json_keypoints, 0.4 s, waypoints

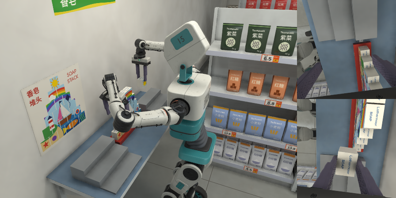R 439 -158 369, -1 0 -100, 100 -10 -1, 46. L 417 234 293, 0 -18 -98, 100 -1 1, 128. Base. Camera -263 1269 1059, 37 -80 -48, -91 -41 -2
{"right": {"points": [439.6, -157.6, 489.1, 406.0, -154.6, 369.4, 471.2, -161.1, 368.8]}, "left": {"points": [416.2, 255.7, 411.3, 490.7, 233.4, 293.7, 342.7, 235.4, 292.7]}, "base": [0.0, 0.0, 0.000]}

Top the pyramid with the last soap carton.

{"right": {"points": [474.1, -76.4, 532.1, 444.4, -75.1, 412.1, 503.9, -78.5, 412.1]}, "left": {"points": [393.8, 325.4, 382.2, 467.8, 303.4, 264.2, 319.8, 305.5, 263.9]}}
